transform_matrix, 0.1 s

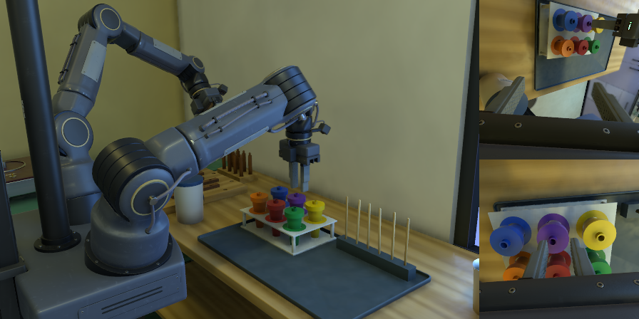R 606 -18 938, 1 0 -100, 0 -100 0, 30. L 519 232 1059, 1 -65 -76, 0 -76 65, 91. Base. Camera -244 -947 1380, 55 78 -28, 81 -58 -4
right matrix: 1.000 0.002 0.008 0.606 0.002 -1.000 -0.001 -0.018 0.008 0.001 -1.000 0.938; gripper: 0.030
left matrix: 1.000 0.002 0.007 0.519 0.006 -0.763 -0.646 0.232 0.004 0.647 -0.763 1.059; gripper: 0.091
base: 0.000 0.000 0.000

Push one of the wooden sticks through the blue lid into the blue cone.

right matrix: 1.000 0.002 0.024 0.609 0.002 -1.000 0.001 -0.057 0.024 0.000 -1.000 0.959; gripper: 0.027
left matrix: 1.000 0.002 0.007 0.519 0.006 -0.763 -0.646 0.232 0.004 0.646 -0.763 1.059
